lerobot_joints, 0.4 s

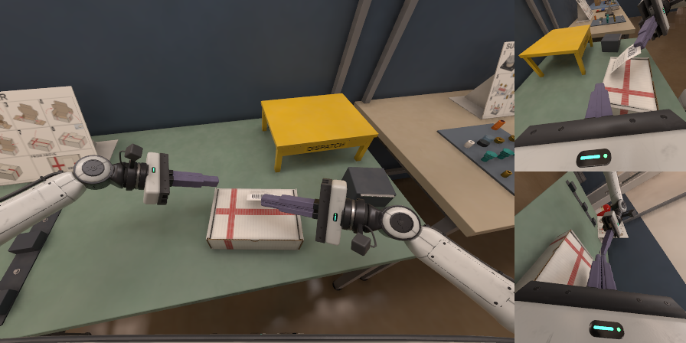R joints 6 47 -33 120 100 -31 63, 398 -25 174, 32 92 -21, 57 -1 82, 0. L joints 34 58 -50 101 115 -42 115, 483 122 137, 27 -84 -47, -95 -30 0, 0. Torso joints 392. Base. Head 0 50. Camera 147 0 577, 64 0 -76, 0 -100 0
{"right_j1.pos": 5.9, "right_j2.pos": 47.2, "right_j3.pos": -33.0, "right_j4.pos": 120.5, "right_j5.pos": 100.5, "right_j6.pos": -31.4, "right_j7.pos": 62.8, "right_grip.pos": 0, "left_j1.pos": 33.5, "left_j2.pos": 57.8, "left_j3.pos": -50.0, "left_j4.pos": 101.5, "left_j5.pos": 115.2, "left_j6.pos": -42.2, "left_j7.pos": 115.4, "left_grip.pos": 0, "t1.pos": 392.3, "forward.pos": 0.0, "left.pos": 0.0, "turn_left.pos": 0.0, "pan.pos": -0.1, "tilt.pos": 49.8}

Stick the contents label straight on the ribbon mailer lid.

{"right_j1.pos": 3.1, "right_j2.pos": 45.4, "right_j3.pos": -32.7, "right_j4.pos": 117.8, "right_j5.pos": 102.6, "right_j6.pos": -31.9, "right_j7.pos": 56.7, "right_grip.pos": 0, "left_j1.pos": 33.5, "left_j2.pos": 57.8, "left_j3.pos": -50.0, "left_j4.pos": 101.5, "left_j5.pos": 115.2, "left_j6.pos": -42.2, "left_j7.pos": 115.4, "left_grip.pos": 0, "t1.pos": 392.3, "forward.pos": 0.0, "left.pos": 0.1, "turn_left.pos": 0.0, "pan.pos": -0.1, "tilt.pos": 49.8}
